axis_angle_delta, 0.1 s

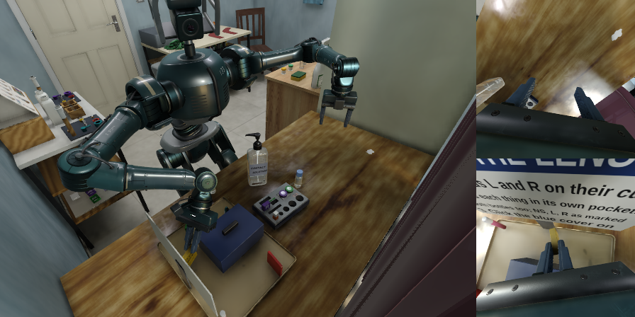R 413 -365 91, 18 -54 -82, -94 -33 1, 11. L 476 297 233, 0 0 -100, 88 47 0, 78. Base. Camera 799 -509 744, -56 52 -65, 71 71 -5

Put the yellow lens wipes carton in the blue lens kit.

right position: 0.0 0.9 3.4; rotation: -0.37 0.86 -0.36 0.1; gripper: 1.0
base: 0.0 0.0 0.0
